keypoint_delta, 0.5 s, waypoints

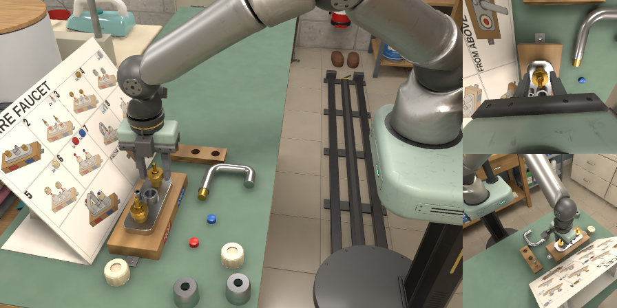R -166 568 652, 0 100 0, 100 0 -9, 40. Camera 644, -1 62 78, 100 1 0

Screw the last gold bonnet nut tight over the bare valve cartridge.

R500499500528500443471500557
